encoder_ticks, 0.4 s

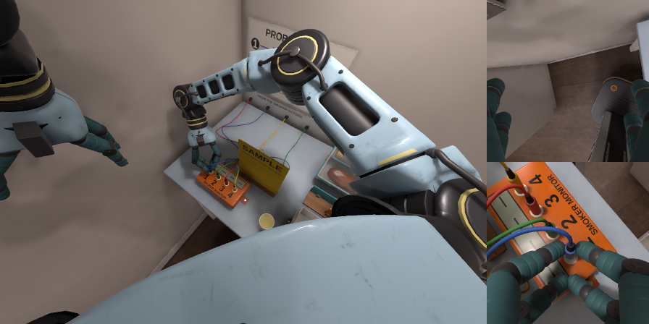R joints 99 1 -128 64 -36 82 138, 412 -8 66, -54 3 -84, 6 100 0, 7, tips 19 -9 131, 19 14 131, -19 6 130, -19 -6 130. L joints 146 39 -109 123 -55 107 0, 325 192 335, 7 42 -90, 30 -87 -39, 112, tips 19 66 131, 19 -66 131, -19 -66 131, -19 66 131. Torso joints 729. Base. Head -20 60. Camera 117 -22 553, 47 -17 -87, -34 -94 0
3178,2062,595,2782,1642,2983,3618,7,19,-9,131,19,14,131,-19,6,130,-19,-6,130,3712,2487,806,3448,1421,3270,2051,112,19,66,131,19,-66,131,-19,-66,131,-19,66,131,729,0,0,2048,1819,2728

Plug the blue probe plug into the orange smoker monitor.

3171,2059,593,2775,1640,2981,3614,0,19,-4,129,21,6,128,-19,1,128,-19,-1,128,3711,2487,805,3447,1421,3270,2050,112,19,66,131,19,-66,131,-19,-66,131,-19,66,131,729,0,0,2048,1820,2728
